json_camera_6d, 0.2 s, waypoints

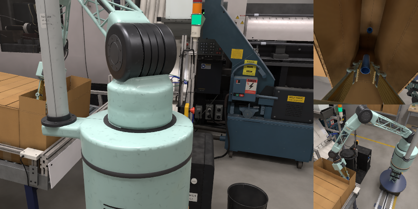R -591 28 1350, -20 97 -12, 97 19 -13, 32. Base. Camera 1268, 2 -95 -30
{"arm": {"position": [-0.591, 0.028, 1.350], "rotation": [0.104, 0.143, 0.984, 0.974, 0.186, -0.130], "gripper": 0.032}, "base": [0.000, 0.000, 0.000]}

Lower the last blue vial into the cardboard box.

{"arm": {"position": [-0.598, 0.077, 1.368], "rotation": [0.108, 0.127, 0.986, 0.972, 0.197, -0.131], "gripper": 0.000}, "base": [0.000, 0.000, 0.000]}
